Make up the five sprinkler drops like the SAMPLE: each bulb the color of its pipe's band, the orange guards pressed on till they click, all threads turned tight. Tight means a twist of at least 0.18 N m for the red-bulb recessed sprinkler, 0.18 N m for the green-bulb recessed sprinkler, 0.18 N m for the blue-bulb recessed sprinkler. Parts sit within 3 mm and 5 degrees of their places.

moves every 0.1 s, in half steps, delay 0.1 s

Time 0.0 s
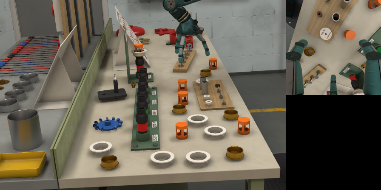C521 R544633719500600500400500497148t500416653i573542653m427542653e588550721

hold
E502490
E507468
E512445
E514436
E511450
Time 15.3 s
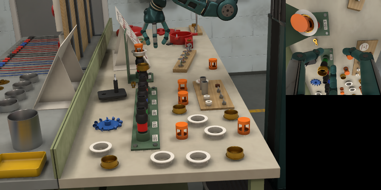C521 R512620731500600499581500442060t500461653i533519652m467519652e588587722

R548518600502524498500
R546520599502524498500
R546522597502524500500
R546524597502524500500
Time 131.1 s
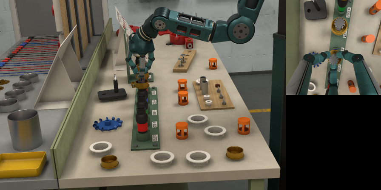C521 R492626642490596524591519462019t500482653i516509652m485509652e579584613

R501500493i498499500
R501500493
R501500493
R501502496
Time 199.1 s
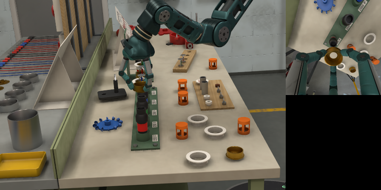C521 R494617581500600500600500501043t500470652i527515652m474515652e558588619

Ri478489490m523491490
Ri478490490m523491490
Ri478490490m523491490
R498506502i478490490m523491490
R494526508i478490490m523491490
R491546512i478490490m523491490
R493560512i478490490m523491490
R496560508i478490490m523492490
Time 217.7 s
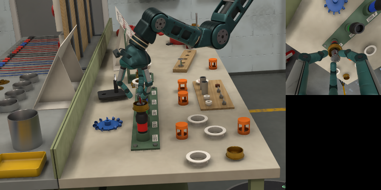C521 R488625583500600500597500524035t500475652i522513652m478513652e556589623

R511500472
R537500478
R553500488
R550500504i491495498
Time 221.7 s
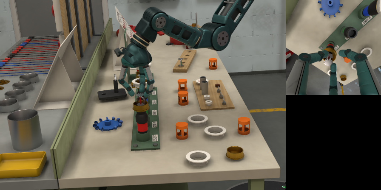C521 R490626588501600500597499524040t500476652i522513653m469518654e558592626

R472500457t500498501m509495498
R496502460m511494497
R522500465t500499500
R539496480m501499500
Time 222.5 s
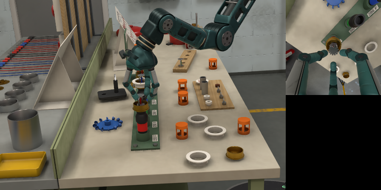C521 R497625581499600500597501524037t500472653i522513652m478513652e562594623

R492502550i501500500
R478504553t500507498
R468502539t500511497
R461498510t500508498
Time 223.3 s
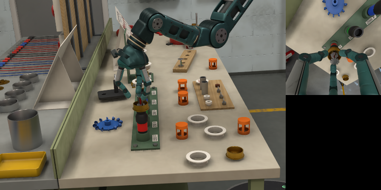C521 R487626583500600500597499524038t500474653i523513652m474515653e556589623

R522500467m505497498
R539496480m501500500
R553498488i496498499m498501501
R548500504i492495498
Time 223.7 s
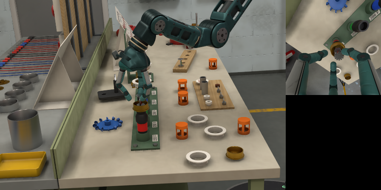C521 R493626580500600500597500524039t500474653i529517654m478512652e559591622

R533502521i491495498
R512502539i497498500
R494502550i499500500
R478504553t500507498i502501500
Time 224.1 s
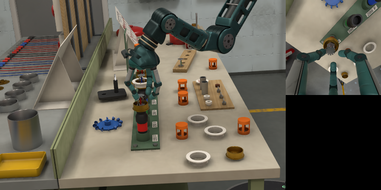C521 R497626583499600499597501525040t500466655i521512652m477513652e563595624

R468504539t500511497
R461498510t500508497
R461500482t500501499
R464500464t500498500
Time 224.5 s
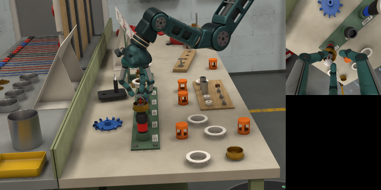C521 R491626589501600500597499524039t500476651i523513652m471517654e559594627

R472500457t500497501m510494498
R496500460m511493497
R522500465
R539498480m501500499
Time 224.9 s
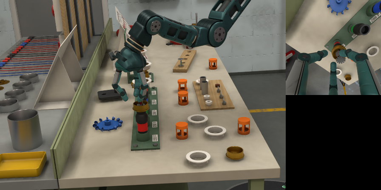C521 R487626581500600501597500524037t500473652i526515653m479512652e556588621

R548498490i496498499m498501500
R528500507i492495498m498501501
R497504526i491495498
R487504527i493496498
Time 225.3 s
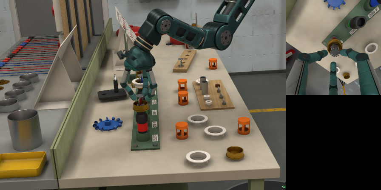C521 R494626581500600500597500524037t500473652i524514653m478513652e560592622

R491500516i496498499
Ri501500500
hold
R502500498i503502501
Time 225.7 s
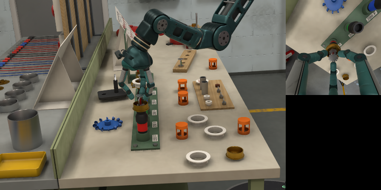C521 R492626584500600500597500524034t500473652i520512652m478513652e559592624

hold
hold
R498500502
R488500497
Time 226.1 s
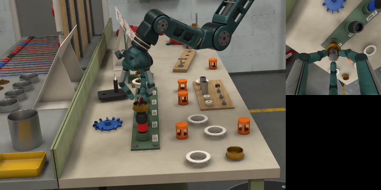C521 R492627584500600500597500524036t500473652i523513652m478513652e559592624

R468498493
R471498483
R497500474
R525500473
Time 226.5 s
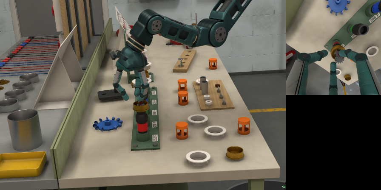C521 R488626581500600500597500524038t500473652i526515653m478513653e556588622

R545500482i497498499
R550500496i492496498
R541500516i489494497
R523500533i493496498
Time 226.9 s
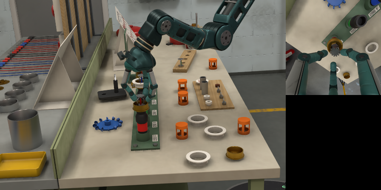C521 R496626581500600500597500524036t500473652i523513653m478513653e562593623

R504502544i499499500
R486504551t500505499i501501500
R474504545t500510498
R467500522t500511497
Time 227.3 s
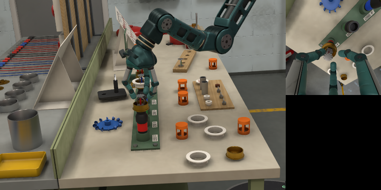C521 R494627589500600500597500524036t500472653i522513652m478513653e561595627

R460498494t500503499
R461500474t500499500
R466500458
R484502459m510494497
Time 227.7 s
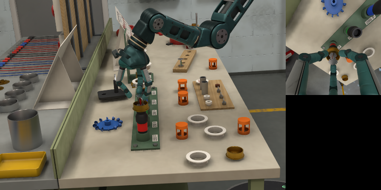C521 R489626586501600500597499524041t500475652i522513652m469518655e557591625

R510500462m509495497
R531498473m502499499
R547498484i499499500
R552500496i494497499m498501501
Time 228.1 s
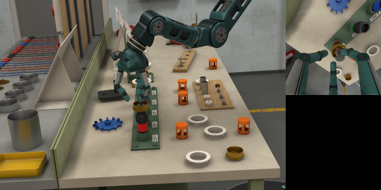C521 R491627580500600500597500524040t500474652i530517654m479512652e559590622

R544500512i491495498
R523502529
R502502546i499499499
R486504553i501500500
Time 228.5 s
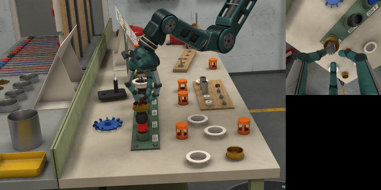C521 R496626583499600499597501525040t500466654i521512652m477513653e563595625

R474504547t500509498
R465500522t500511498
R458498496t500504499
R463500472t500499500
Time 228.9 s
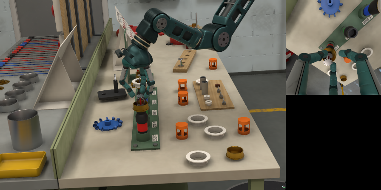C521 R491627590501600500597499524037t500476652i522513652m473515654e560594627

R466500458m507496498
R484500459m511494496
R510500462m509495497
R531496473m503499499
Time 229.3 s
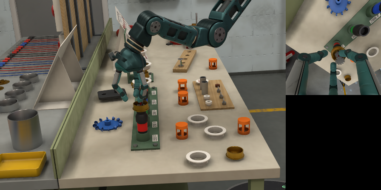C521 R487627582501600500597499524036t500474652i523513652m477513652e556588623

R547496484m499500501
R552500496i494497498
R544502512i491495498m498501501
R525502531i494497498
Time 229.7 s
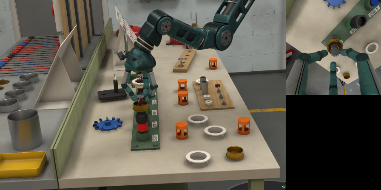C521 R496627581500600500597501524036t500473652i523514653m478513652e562594623

R502500546i499499500
R484502539t500505499
R473504513t500510498
R474502491t500511497i501501500
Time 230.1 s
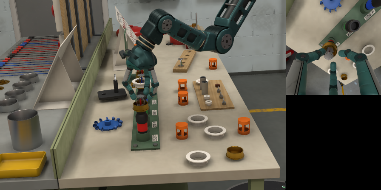C521 R494627586500600500597500524037t500471653i522513652m477513653e561594625

R487500487t500507498
Rt500501500
Rt500498501
Rt500497501
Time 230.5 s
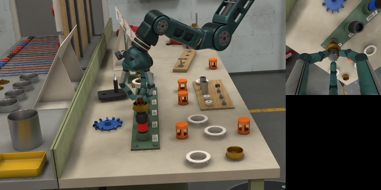C521 R492627584500600500597500524034t500476652i523513652m477513653e559592624

hold
hold
Rt500505500i496497500m505497500
Ri491495500
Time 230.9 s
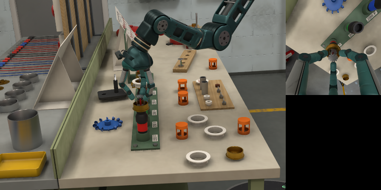C521 R492627584500600500597500524034t500475653i522513652m478513653e559592624

Rt500505500i494497500
Rt500505500i496498500m505497500
Rt500504498i495497497m506497497
Rt500513494i484491491m517490491
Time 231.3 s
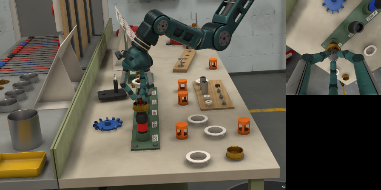C521 R492627584500600500597500524024t500480653i517510653m482511653e559592624

Rt500519490i476486485m525486484
hold
Rt500518490i476486485
Rm524486484
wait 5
R500496502
hold
hold
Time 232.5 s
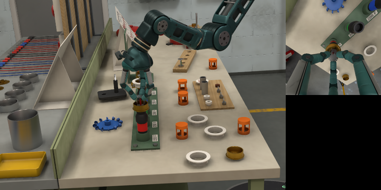C521 R492627584500600500597500524021t500481651i516509652m483510652e559593624

R500498502500544500500
R500498502500588500500
R500498502500606500500
R500496502502600502500
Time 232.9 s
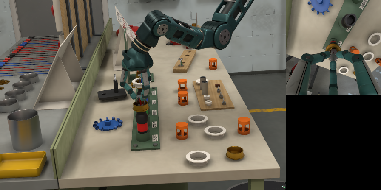C521 R492627584501600499599499484021t500481651i516509652m483510652e559590621

R498496502502564502500t500520490i475486484m526485483
Rt500522488i472484481m529483480
Rt500525486i471483478m534481475
Rt500526485i470483477m536479473
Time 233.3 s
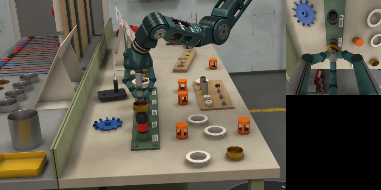C521 R492627585500600500586500449021t500482651i514508651m481511652e557585616

R496498498500502500500i471484478m535480474
Rt500525485
hold
hold
R496496498498510500500
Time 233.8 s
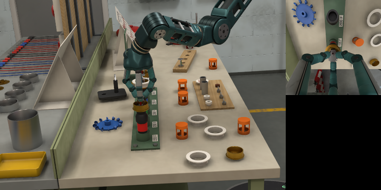C521 R492627585500600501586500448021t500482651i514508651m481511652e557585616

R496496498498520500500
R496498498500524502500
R496496498500524502500i471485478m535479473
R496496498500516500500i470484478m535479473
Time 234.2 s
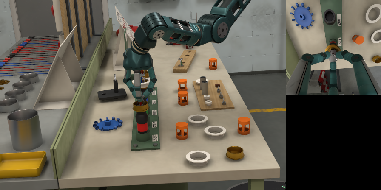C521 R492627585500600500579501438021t500483651i515508651m481511652e556582615

Rt500523487i469484477m535479473
Ri468484476m535479473
Ri468484476
Ri468484476
